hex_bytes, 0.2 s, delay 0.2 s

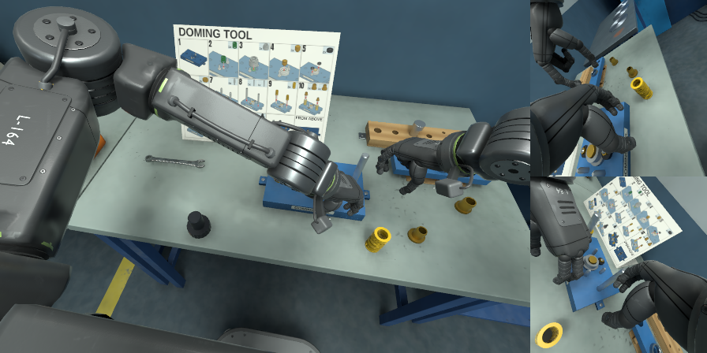R 246 388 283, 0 100 0, -44 0 90, 42, tips 13 12 105, 20 66 106, 5 67 106, -8 34 56, -18 33 50. L 140 440 237, -1 100 0, -95 -1 -32, 45, tips 13 -10 104, 20 -68 106, 5 -68 105, -8 -34 56, -18 -33 50. Base. Head 9 53. Camera 547, 0 80 60, 100 0 0

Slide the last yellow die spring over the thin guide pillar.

7056C098B8167FF7D97998008008008008008008008008008008008008008008008E76EE8888057F7789702800800800800800800800800800800800800800800800800800800800800
